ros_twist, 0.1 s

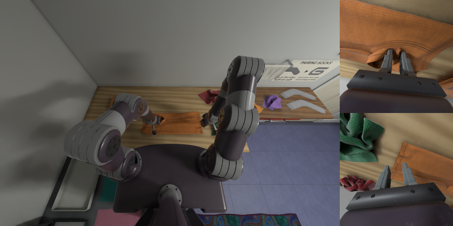R 351 -245 898, 21 -5 -98, -49 86 -14, 34. L 387 118 832, 29 -8 -95, 0 100 -8, 24. Base. Head 0 60. Camera 9 15 1647, 50 -1 -87, 0 -100 1

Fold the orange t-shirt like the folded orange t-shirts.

right_twist: {linear: {x: 0.000, y: 0.000, z: 0.000}, angular: {x: 0.00, y: 0.00, z: 0.00}}
right_gripper: {position: 0.034}
left_twist: {linear: {x: -0.002, y: -0.006, z: -0.001}, angular: {x: -0.03, y: 0.01, z: -0.01}}
left_gripper: {position: 0.023}
cmd_vel: {linear: {x: 0.000, y: 0.000}, angular: {z: 0.00}}
head: {pan: 0.00, tilt: 0.00}
